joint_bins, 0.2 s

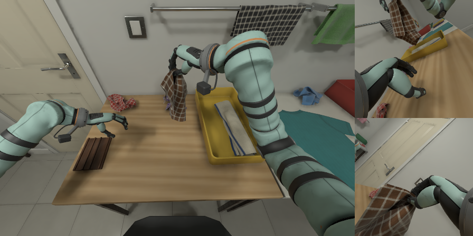R joints 63 22 -16 119 69 -96 50, 510 9 365, 41 40 -82, 59 57 57, 0, tips 14 35 103, 17 47 105, 5 44 104. L joints 25 64 -11 112 120 -71 -5, 446 228 151, -3 -33 -94, -55 80 -26, 42, tips 13 -12 105, 18 -67 105, 3 -67 106. Torso joints 235. Base. Head 0 40. Camera 148 1 559, 67 0 -74, 0 -100 0

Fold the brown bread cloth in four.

132 126 123 130 120 120 141 0 128 128 128 128 128 128 128 128 128 118 122 138 126 136 139 126 128 128 127 128 128 128 128 128 128 128 128 128 128 128 128 128
